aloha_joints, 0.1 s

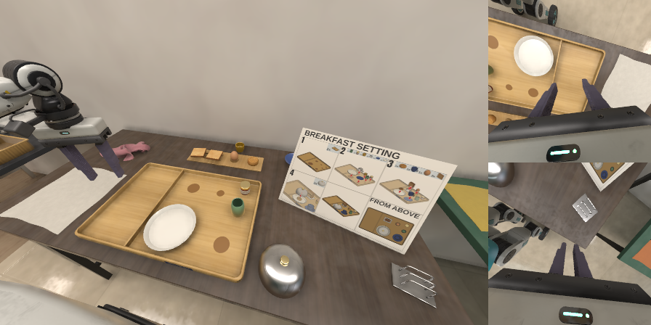R joints 80 96 -70 132 -83 96 10, 289 -391 1009, 0 0 -100, 44 -90 0, 18. L joints 127 89 -114 99 -88 103 -144, 364 522 1037, 0 0 -100, -45 89 0, 64. Torso joints 397. Base. Head 17 40. Camera 151 25 1376, 73 22 -64, 29 -96 0
[2.224, 1.557, -1.998, 1.721, -1.530, 1.795, -2.508, 0.50, 1.389, 1.679, -1.220, 2.304, -1.445, 1.684, 0.174, 0.14, 0.397, 0.000, 0.000, 0.000, 0.299, 0.700]

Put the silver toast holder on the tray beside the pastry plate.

[2.222, 1.552, -1.999, 1.719, -1.528, 1.792, -2.506, 0.50, 1.389, 1.684, -1.220, 2.304, -1.444, 1.683, 0.170, 0.14, 0.397, 0.000, 0.000, -0.077, 0.296, 0.700]
